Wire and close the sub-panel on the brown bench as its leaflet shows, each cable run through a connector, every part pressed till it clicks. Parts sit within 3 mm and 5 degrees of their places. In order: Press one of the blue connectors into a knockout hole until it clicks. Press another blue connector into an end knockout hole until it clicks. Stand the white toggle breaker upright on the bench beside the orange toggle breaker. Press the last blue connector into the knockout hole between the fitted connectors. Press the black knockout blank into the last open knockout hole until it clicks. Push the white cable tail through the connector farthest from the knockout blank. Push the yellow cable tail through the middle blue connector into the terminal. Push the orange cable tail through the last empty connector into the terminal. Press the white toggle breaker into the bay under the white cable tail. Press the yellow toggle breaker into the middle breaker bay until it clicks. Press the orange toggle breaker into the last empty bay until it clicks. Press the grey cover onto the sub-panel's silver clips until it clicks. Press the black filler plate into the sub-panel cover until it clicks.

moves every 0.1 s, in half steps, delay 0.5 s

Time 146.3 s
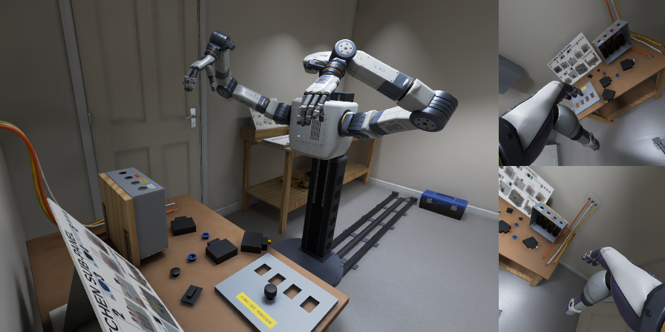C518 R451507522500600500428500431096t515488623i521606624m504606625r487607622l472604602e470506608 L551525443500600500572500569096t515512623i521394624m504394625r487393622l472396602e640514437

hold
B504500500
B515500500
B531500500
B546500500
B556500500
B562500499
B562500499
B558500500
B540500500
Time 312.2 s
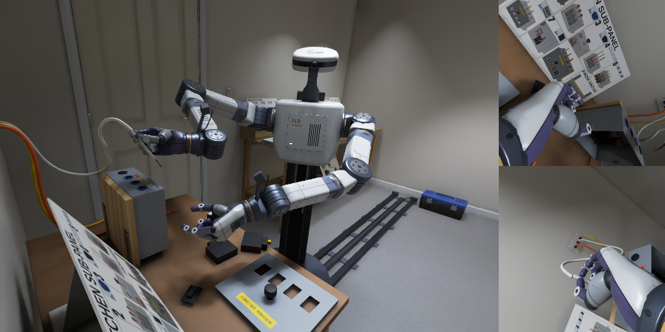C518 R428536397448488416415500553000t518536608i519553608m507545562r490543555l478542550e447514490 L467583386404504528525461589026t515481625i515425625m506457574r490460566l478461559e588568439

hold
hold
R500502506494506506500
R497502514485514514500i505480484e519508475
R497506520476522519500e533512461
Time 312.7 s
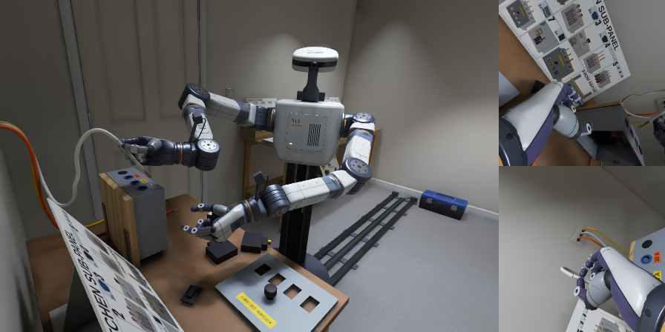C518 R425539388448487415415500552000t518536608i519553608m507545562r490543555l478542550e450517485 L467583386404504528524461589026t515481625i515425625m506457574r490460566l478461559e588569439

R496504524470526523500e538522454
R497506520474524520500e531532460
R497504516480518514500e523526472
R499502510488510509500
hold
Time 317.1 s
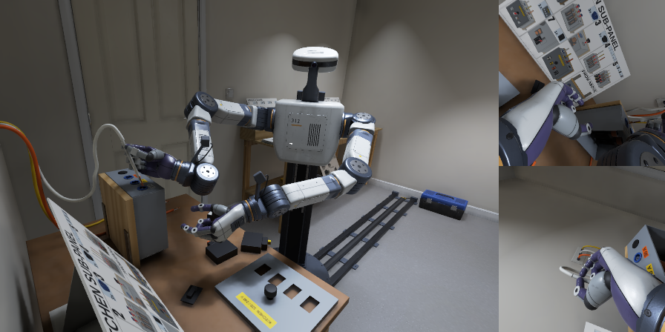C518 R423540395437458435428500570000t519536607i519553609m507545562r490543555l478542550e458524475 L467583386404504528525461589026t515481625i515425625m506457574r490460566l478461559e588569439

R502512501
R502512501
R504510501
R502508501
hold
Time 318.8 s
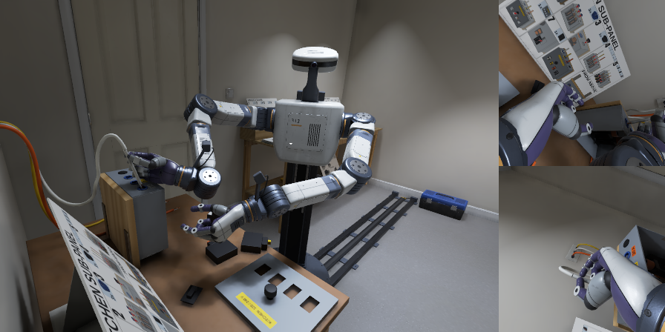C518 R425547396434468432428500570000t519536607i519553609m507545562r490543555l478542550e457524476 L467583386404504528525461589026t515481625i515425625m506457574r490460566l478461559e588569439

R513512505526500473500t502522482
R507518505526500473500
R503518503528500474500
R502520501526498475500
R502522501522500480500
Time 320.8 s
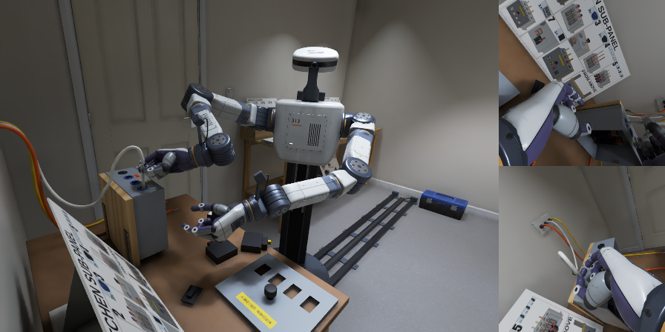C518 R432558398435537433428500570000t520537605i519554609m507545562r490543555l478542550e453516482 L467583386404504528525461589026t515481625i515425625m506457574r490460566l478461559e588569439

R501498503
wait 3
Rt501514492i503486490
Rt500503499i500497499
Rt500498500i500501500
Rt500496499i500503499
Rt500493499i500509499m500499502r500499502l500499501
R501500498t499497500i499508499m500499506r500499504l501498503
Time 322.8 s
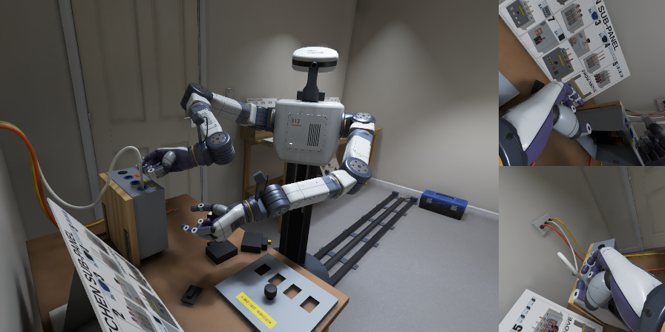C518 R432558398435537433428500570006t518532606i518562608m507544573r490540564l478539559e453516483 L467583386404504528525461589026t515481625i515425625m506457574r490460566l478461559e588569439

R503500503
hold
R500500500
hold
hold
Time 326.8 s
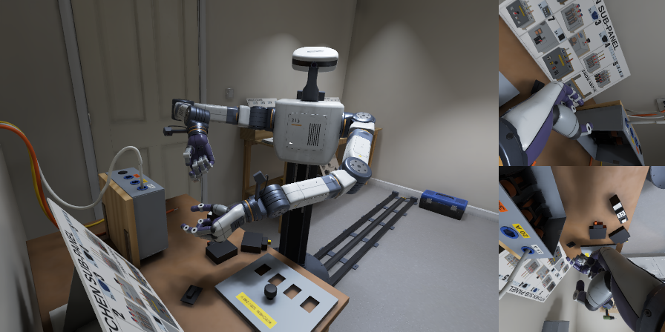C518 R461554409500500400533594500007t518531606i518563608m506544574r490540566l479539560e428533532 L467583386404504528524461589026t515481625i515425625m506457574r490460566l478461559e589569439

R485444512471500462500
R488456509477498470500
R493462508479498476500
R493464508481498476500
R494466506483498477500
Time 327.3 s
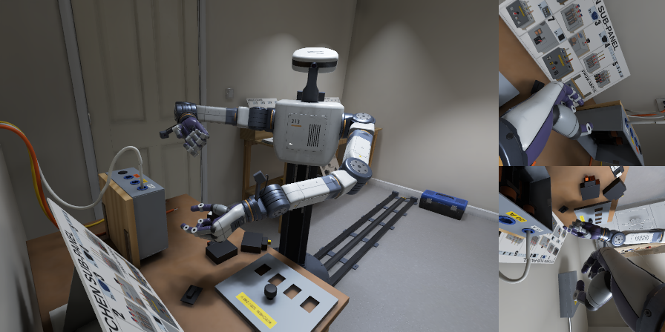C518 R455535413490472405566570473007t518531606i518563608m506544574r490540566l479539560e428536545 L467583386404504528525461589026t515481625i515425625m506457574r490460566l478461559e589569438

R494466506485498478500
R494466506484498479500
R495466507482496479500
R494462506479496476500
R491454507477496470500e501532490
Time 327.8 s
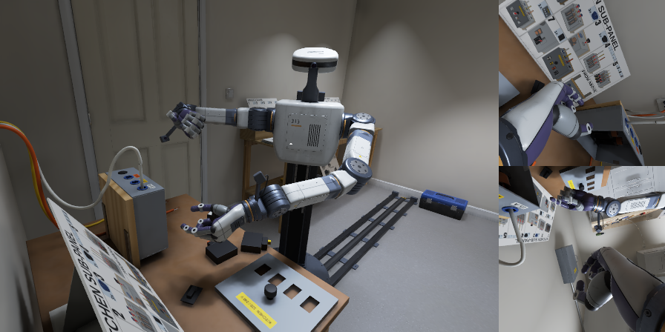C518 R453524416483458411580547463007t518531606i518563608m506544574r490540566l479539560e428539548 L467583386404504528525461589026t515481625i515425625m506457574r490460566l478461559e589569438

R488448509473494467500e503542484
R490438511469492461500
R487436512466492458500
R485430514463492455500
R485432514463492455500
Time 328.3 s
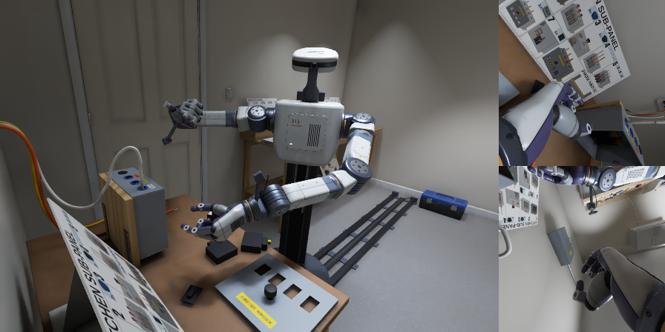C518 R451515418476449417589522460007t518531606i518563608m506544574r490540566l479539560e428546548 L467583386404504528525461589026t515481625i515425625m506457574r490460566l478461559e589569438

R486430514464492453500
R489430513463492455500
R489430513463492455500
R489434513463492455500
R490442516465492456500
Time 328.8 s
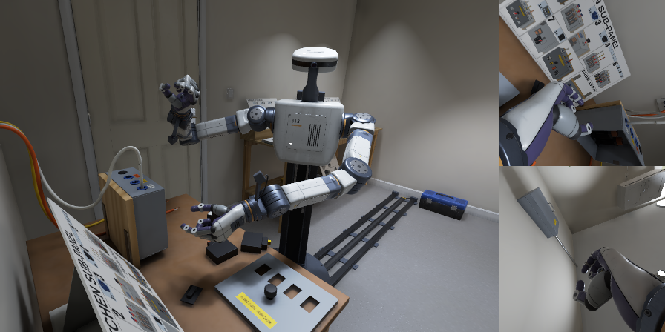C518 R447499421462439430592483465007t518531606i518563608m506544574r490540566l479539560e430561540 L467583386404504528524461589026t515481625i515425625m506457574r490460566l478461559e588569439

R490452518465494456500
R487464519465496454500
R485478518466498452500
R484498520467502450500
R484522522471504449500
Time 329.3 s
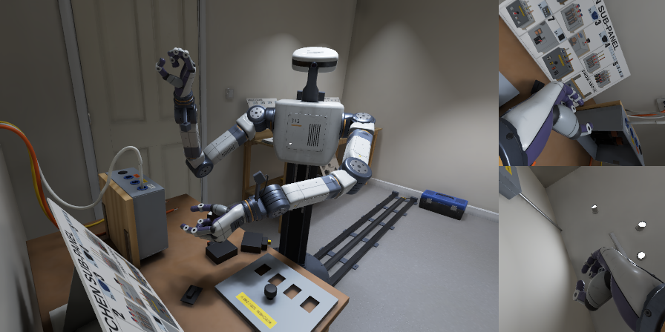C518 R442481426440439448576436487007t518531606i518563608m506544574r490540566l479539560e456591503 L467583386404504528524461589026t515481625i515425625m506457574r490460566l478461559e588569439

R481552525475506451500
R477578528478510450500e624500487
R475594527481512453500e580518514
R472604526484512454500e551528524
R472604526486514457500e527534533
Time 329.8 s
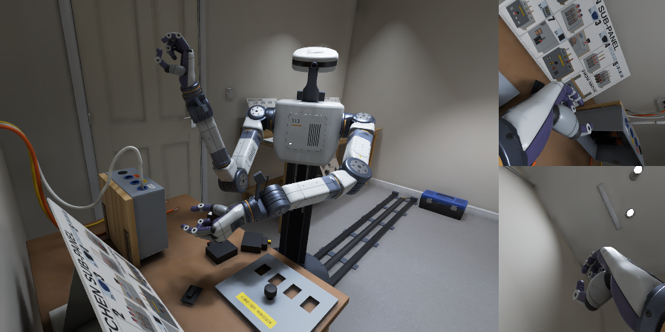C518 R437478432418456462543410510007t518531606i518563608m506544574r490540566l479539560e497592474 L467583386404504528525461589026t515481625i515425625m506457574r490460566l478461559e588569439

R474604525486512457500e511536534
R474600525486512457500e497534533
R474602527486512457500e489532532
R472602526486512455500e481528529
R472602526486512457500e475524527
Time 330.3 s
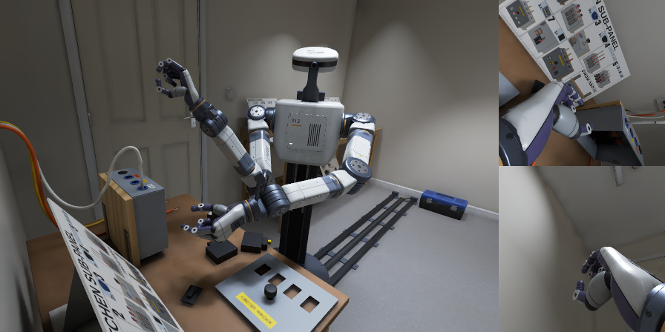C518 R430502439404488475506403524007t518531606i518563608m506544574r490540566l479539560e518596476 L467583386404504528525461589026t515481625i515425625m506457574r490460566l478461559e589569439

R472602526486512457500e470522525
R472604526484512456500e463520527
R472602526486512457500e459518526
R471602528486512455500e455516526
R470604530486512455500e450514527
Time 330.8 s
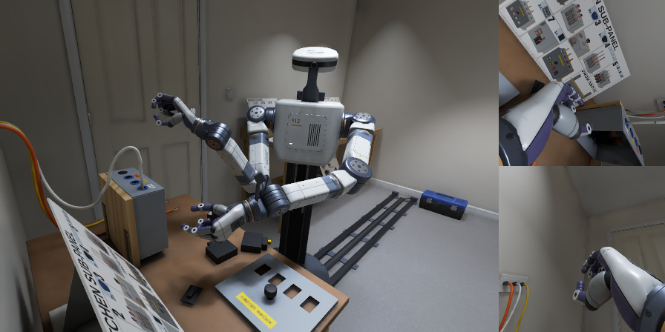C518 R424530446404522484474411537007t518531606i518563608m506544574r490540566l479539560e514604485 L467583386404504528525461589026t515481625i515425625m506457574r490460566l478461559e588569439

R471600528486512455500e447512530
R469602527486512455500e444510533
R469602527484512456500e441508534
R468604529486512457500e461508526
R468602529486510457500e488504511
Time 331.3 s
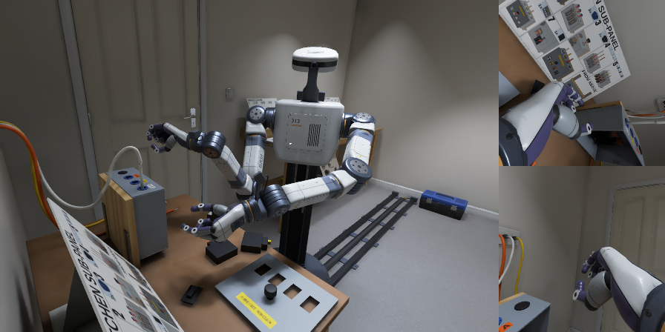C518 R417557453417554488448432552007t518531606i518563608m506544574r490540566l479539560e503609493 L467583386404504528524461589026t515481625i515425625m506457574r490460566l478461559e589569439

R468602529486510455500e505500498
R471604528486510455500e506498494
R468604529486512457500e500496494
R469598527486512461500
R475582523489510466500
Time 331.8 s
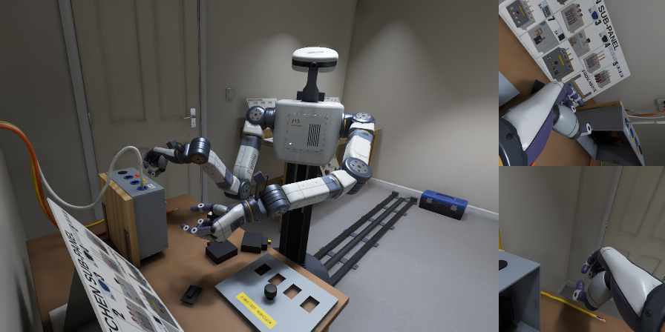C518 R410585460441580486434462565007t518531606i518563608m506544574r490540566l479539560e493612500 L467583386404504528524461589026t515481625i515425625m506457574r490460566l478461559e589569439

R484556516492506476500
R493526508
R497508503
hold
hold
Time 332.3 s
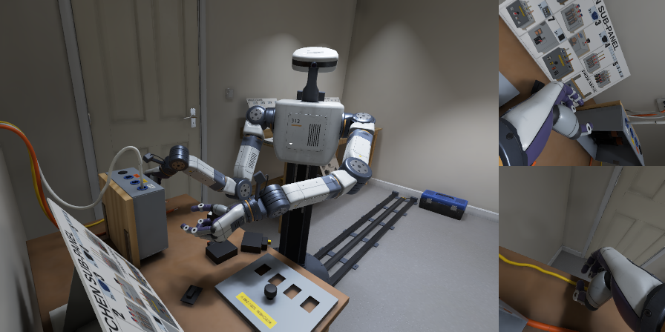C518 R403611467471594480433495574007t518531606i518563608m506544574r490540566l479539560e493611498 L467583386404504528524461589026t515481625i515425625m506457574r490460566l478461559e589569439

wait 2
R499510497
R496522494500502500500
R494532494
R490536492500502500500
R492534493
R494528494
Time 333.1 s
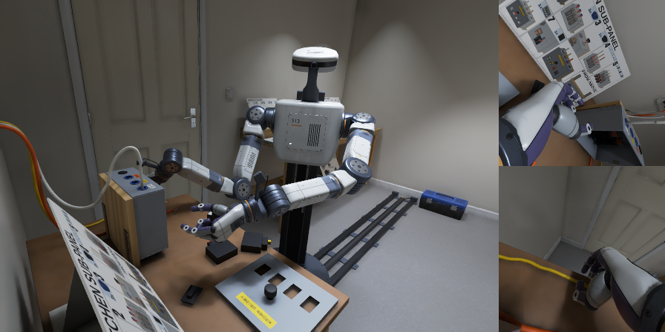C518 R402614468476595478433500575007t518531606i518563608m506544574r490540566l479539560e492611498 L467583386404504528525461589026t515481625i515425625m506457574r490460566l478461559e588569439

R496520494
R497514497
hold
Ri500501500
hold
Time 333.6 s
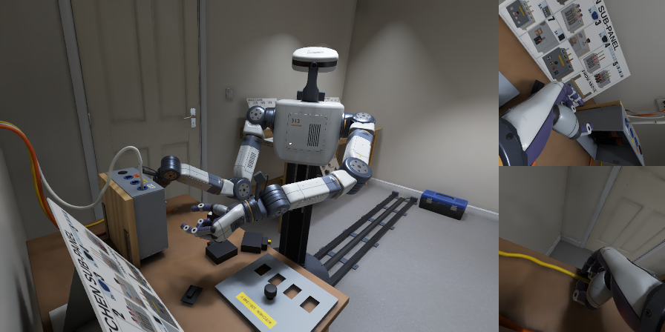C518 R400622466475595479434500575007t518531606i518563608m506544574r490540566l479539560e493611499 L467583386404504528524461589026t515481625i515425625m506457574r490460566l478461559e588569439

hold
Rt500505500i500495500
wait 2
R499504497i501495500
hold
Rt499496501i500496501
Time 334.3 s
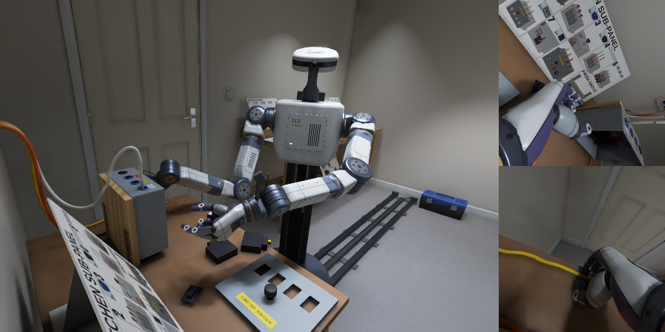C518 R400624465475594478434500575006t518532606i518562608m506544574r490540566l479539560e493611499 L467583386404504528525461589026t515481625i515425625m506457574r490460566l478461559e589569439

R500504500t500501499i500497499
Rt501510494i502490493m500500497r500500498l500501498
Rt503519489i504484488r500500497l501500497
Rt503520488i504482487m500500497r500500497l501500497
Rt503521487i504480486m500500497r500500497l501500497
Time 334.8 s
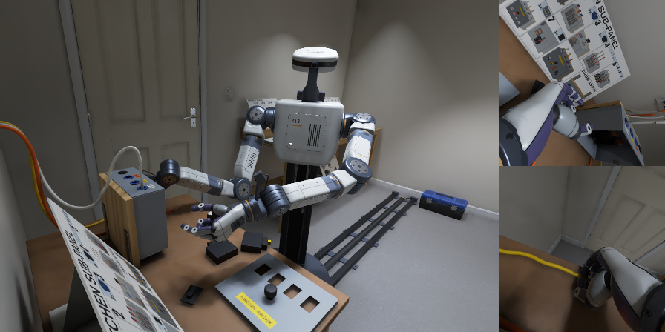C518 R400624465475594478434500576000t518535606i519556608m506544574r490540566l479539560e493611499 L467583386404504528525461589026t515481625i515425625m506457574r490460566l478461559e588569439

Rm500500497r500500497
Rm500500497r500500497l500500498
Rt503522485m500500497r500500497l500500498
hold
Ri505480484m500500497r500501498l500501498
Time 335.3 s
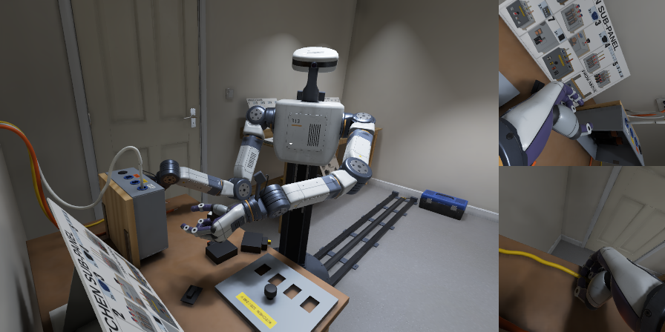C518 R400624465475594478434500575000t518537605i519554607m506544570r490540562l479539556e493611499 L467583386404504528525461589026t515481625i515425625m506457574r490460566l478461559e589569439

hold
Rm500500497r500501498l500501498
hold
R500500500
R504490501m500501499r499502499l500501499
R507478505
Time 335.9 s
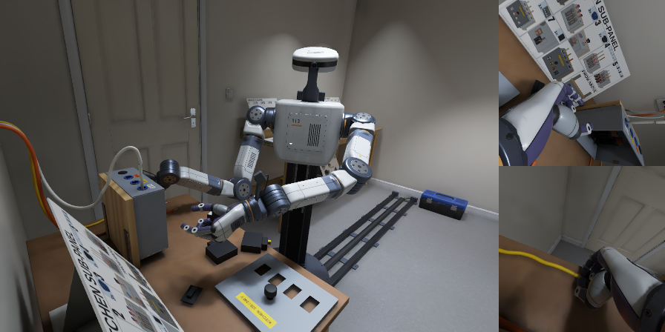C518 R400624465475594478434500575000t518537606i519554608m506544565r490541558l479540552e493611499 L467583386404504528525461589026t515481625i515425625m506457574r490460566l478461559e589569439

R508458507497500501500t502518488i504483487
R510440508495500502500t502514492i503487491m500501499r500501499l500501499
R508424507492498506500t501509495i502490494
R505418504490498509500
R501414503487498512500
R499414502487498512500
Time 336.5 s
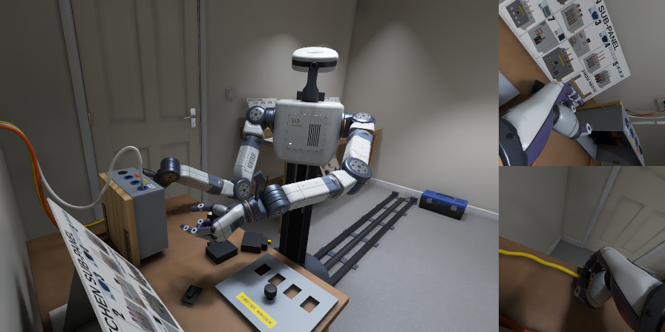C518 R401620466475594478434500575000t518537606i519554608m506545562r490543556l478542551e493611499 L467583386404504528525461589026t515481625i515425625m506457574r490460566l478461559e589569439

R501414503485496512500
R502414501483496513500
R504412501481496517500t501512493i501488491m500499501r500500501l501499501e484486486
R504410499479496518500t502514491i502486489e485486488
R505412498476494519500t502517490i502484488
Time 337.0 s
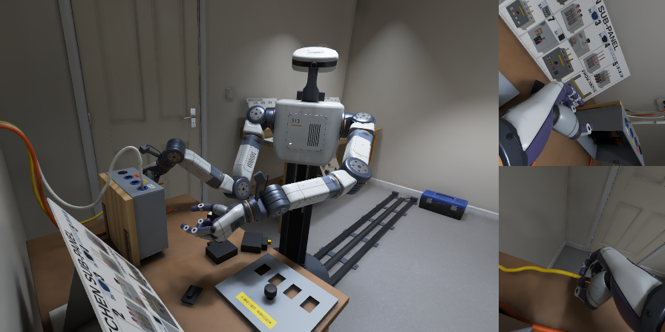C518 R402599467468590469433502574000t518537606i520554608m506546562r490543555l478542550e491608495 L467583386404504528525461589026t515481625i515425625m506457574r490460566l478461559e589569439

R507410498473494522500t503519488i504483487
R508410496473494522500t504520486i505481485
R508408494472494524500t504521485i505480483
R508408494472494526500
R509412493470494525500
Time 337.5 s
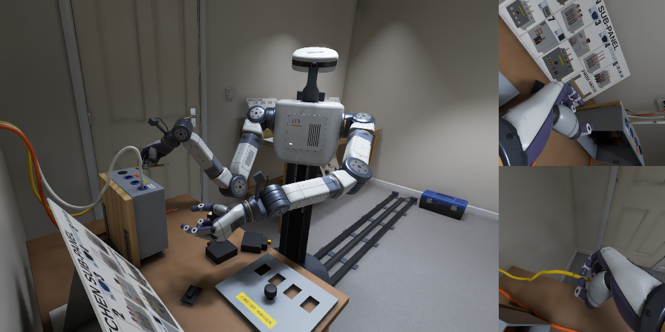C518 R402576466458578453430505571000t517537606i519554608m506545562r490543556l478541551e488604490 L467583386404504528525461589026t515481625i515425625m506457574r490460566l478461559e589568439

R512414485468494525500
R514420471467494527500e494496498
R519434452467494528500e480516527
R522450438469494527500e467528550
R527470425472492524500e476530551
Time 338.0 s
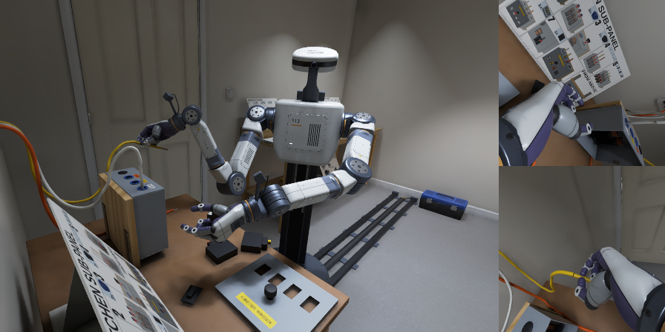C518 R404552464447555435425506566000t517537606i519554608m506545562r490543556l478541551e486599486 L467583386404504528525461589026t515481625i515425625m506457574r490460566l478461559e588569439

R528484416473492522500e484524545
R530494409474494520500e503522529
R530496411476494521500e502514520
R530498409476494519500e499510515
R527500412478494520500
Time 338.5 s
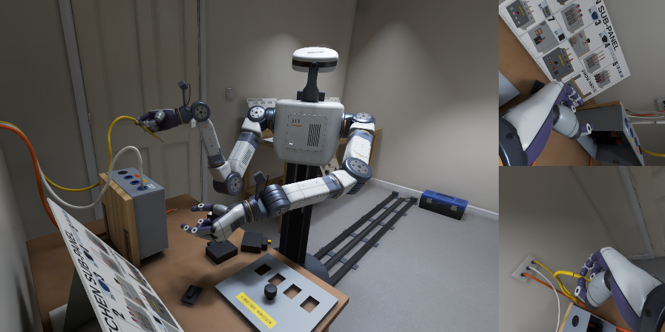C518 R409536452442523422420505560000t518537606i519554608m506545562r490543556l478541551e481602491 L467583386404504528525461589026t515481625i515425625m506457574r490460566l478461559e589568439

R526498409476494519500e506500496
R525498411478494520500e493494495
R519502417481496517500e488488492
R508508424485496512500
R498512434488496509500
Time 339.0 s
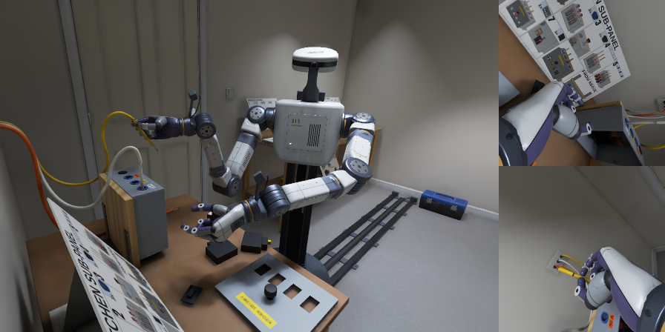C518 R416534428445497417417503555000t518537606i519554608m506545562r490543556l478541551e481605496 L467583386404504528524461589026t515481625i515425625m506457574r490460566l478461559e589569439

R492512440494498506500
R486516449
R483514458
R485514469
R490508480
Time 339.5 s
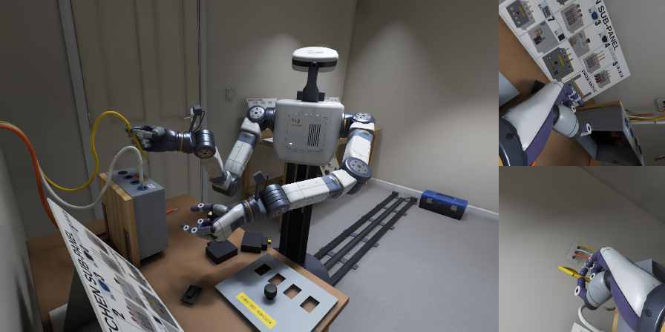C518 R420534408449478417415501552000t518537606i519554608m506545562r490543556l478541551e481602492 L467583386404504528524461589026t515481625i515425625m506457574r490460566l478461559e588569439

R496504488499498502500t503523484i505478483
hold
R498502499
hold
hold
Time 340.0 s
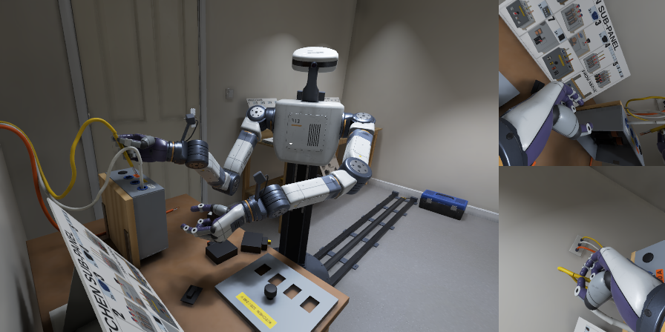C518 R417537398449477417415501552000t518537606i519554608m506545562r490543556l478541551e481598487 L467583386404504528524461589026t515481625i515425625m506457574r490460566l478461559e588569439

R500502500497500501500
R501506503495500502500
R502508505494500506500
R502510507492502506500
R502512507492500506500
R502516505494500506500
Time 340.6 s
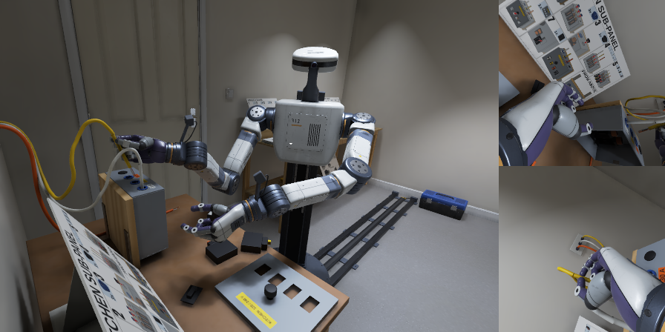C518 R417537398450476417414501551000t518537606i519554609m506545562r490543556l478541551e480598487 L467583386404504528525461589026t515481625i515425625m506457574r490460566l478461559e588569439

R502516505495500507500
R505520504496500505500
R501498496499500502500
hold
hold
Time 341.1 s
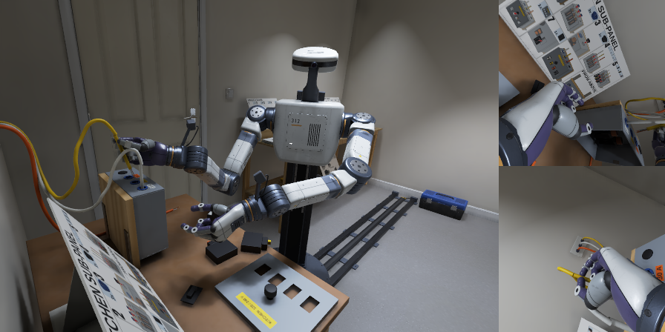C518 R417538400450469419414501552000t518538606i519554609m506545562r490543556l478541551e480600490 L467583386404504528525461589026t515481625i515425625m506457574r490460566l478461559e588569439

hold
hold
hold
hold
R502508501499500504500
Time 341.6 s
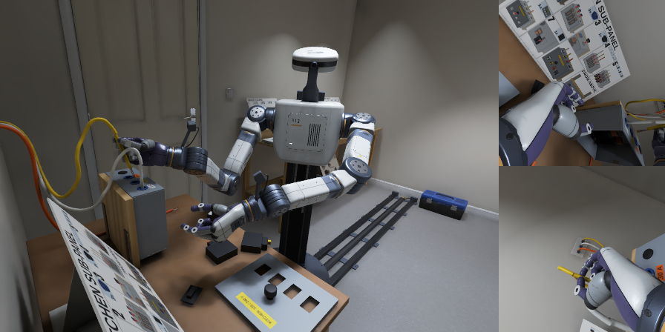C518 R417538400450467420415501552000t519538606i519554609m506545562r490543556l478541551e481600489 L467583386404504528525461589026t515481625i515425625m506457574r490460566l478461559e588569439

R504512501
R504516501
R504518501501498503500
R504520499
R504524499
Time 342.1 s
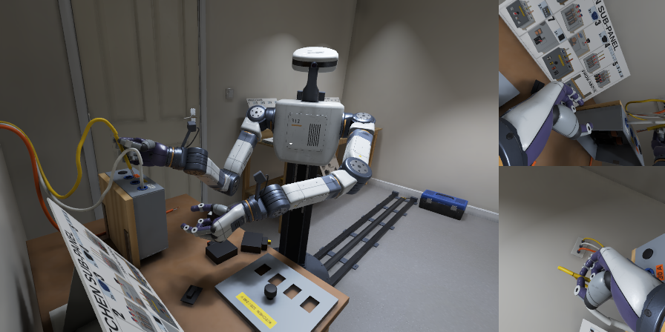C518 R417538400451467420415501552000t519538606i519554609m506545562r490543556l478541551e481600490 L467583386404504528525461589026t515481625i515425625m506457574r490460566l478461559e588569439

R499502497500500500500t502523483i506477481
R500496494501500503500
hold
hold
hold
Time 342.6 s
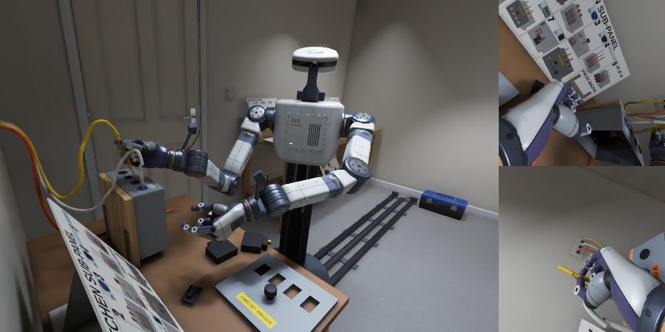C518 R417540401451466420414501552000t520538606i519555609m506545562r490543556l478541551e481602491 L467583387404504528525461589026t515481625i515425625m506457574r490460566l478461559e588569439

hold
hold
R501502498499500502500
R501506498
R502510501
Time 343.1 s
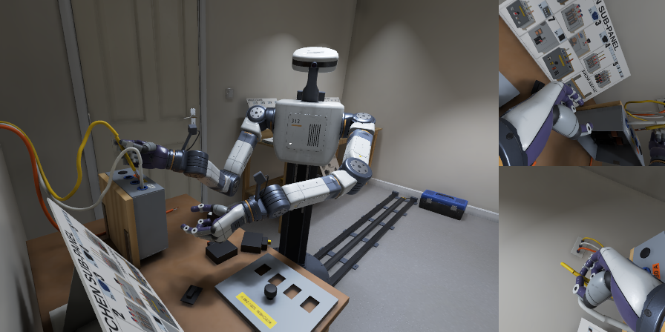C518 R418539400451466420414500552000t522539606i518555610m506545562r490543556l478541551e481601491 L467583386404504528525461589026t515481625i515425625m506457574r490460566l478461559e589569439

R504512501
R504512501
R501512503499500502500
R501512503
R501512503
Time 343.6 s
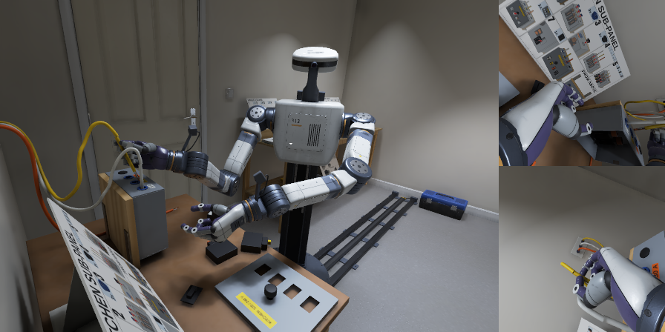C518 R418540400451466420414500552000t522539606i518555610m506545562r490543556l478541551e481602491 L467583386404504528525461589026t515481625i515425625m506457574r490460566l478461559e588569439

R502512501
R502516501
R499502497
hold
hold
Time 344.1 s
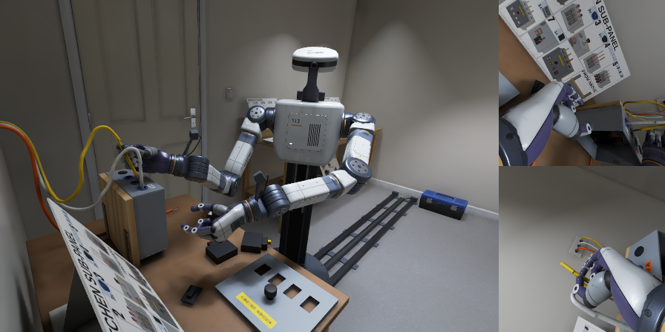C518 R418543401452465420414499552000t522539606i518555610m506545562r490543556l478541551e481603493 L467583386404504528525461589026t515481625i515425625m506457574r490460566l478461559e588569439

hold
hold
hold
R498492499
R496486501
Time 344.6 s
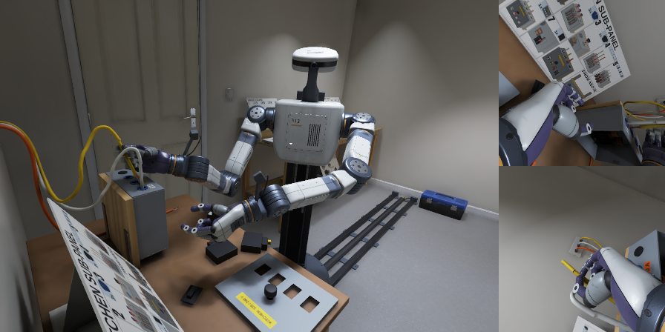C518 R418543401452465420414499552000t522539606i518555609m506545562r490543556l478541551e481603493 L467583386404504528524461589026t515481625i515425625m506457574r490460566l478461559e589569439

R487486506
R478492514
R472498518
R472500520
R476500515
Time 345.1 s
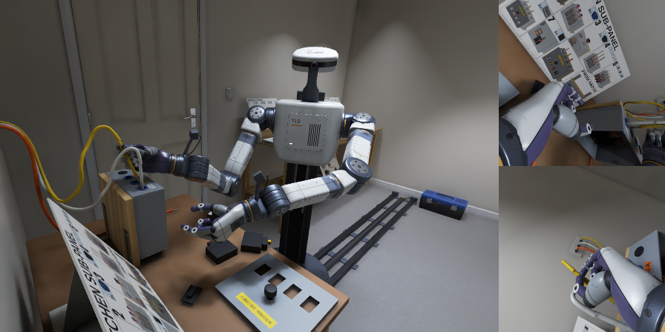C518 R418542401452465420414500552000t522539606i518555609m506545562r490543556l478541551e481603493 L467583386404504528525461589026t515481625i515425625m506457574r490460566l478461559e589569439

R483498511
hold
hold
hold
hold
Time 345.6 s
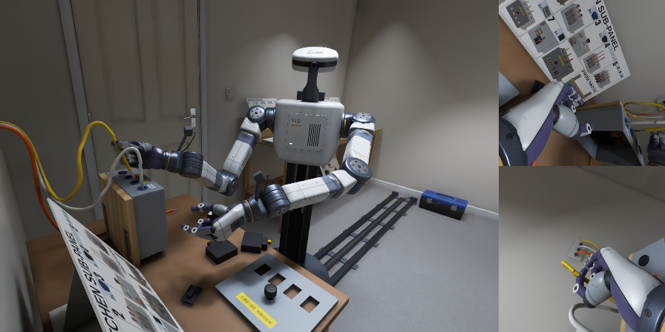C518 R413541404452465420414500552000t522539606i518555609m506545562r490543556l478541551e479603494 L467583386404504528525461589026t515481625i515425625m506457574r490460566l478461559e588569439

hold
R497500501
hold
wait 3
R500504500
R503508499
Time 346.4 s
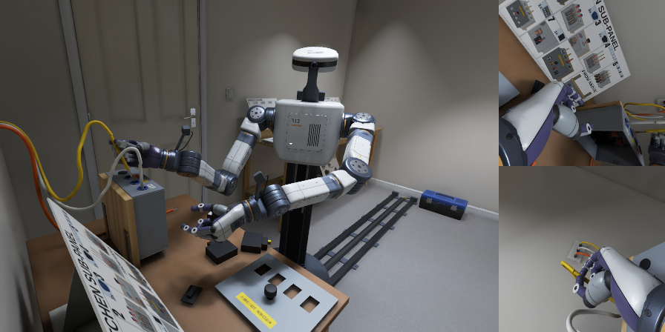C518 R411541405452465420414499552000t522539606i518555609m506545562r490543556l478541551e478603495 L467583386404504528525461589026t515481625i515425625m506457574r490460566l478461559e588569439

R504510499
R504510499
R504512499
R504512499
R504512499
R504510499
R504510499
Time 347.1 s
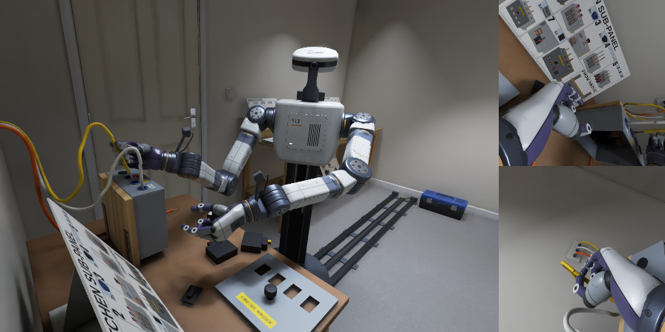C518 R412542405452465420414499552000t522539606i518555609m506545562r490543556l478541551e478603496 L467583386404504528525461589026t515481625i515425625m506457574r490460566l478461559e588569439

R504510499
R504510499
R502508501
R500506500
R500502500
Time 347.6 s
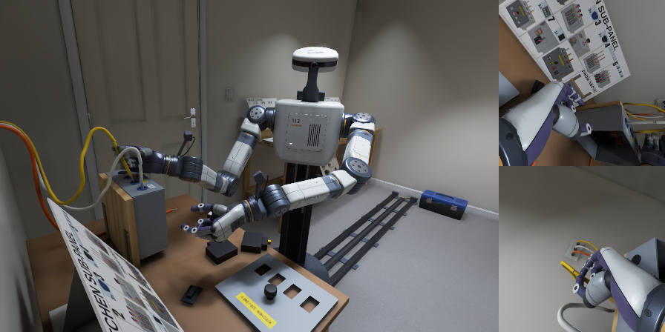C518 R413545405452465420414499552000t522539606i518555609m506545562r490543556l478541551e479605497 L467583386404504528525461589026t515481625i515425625m506457574r490460566l478461559e588569439

hold
hold
R506502500509500499500
R515502501518502498500
R525504502527502495500
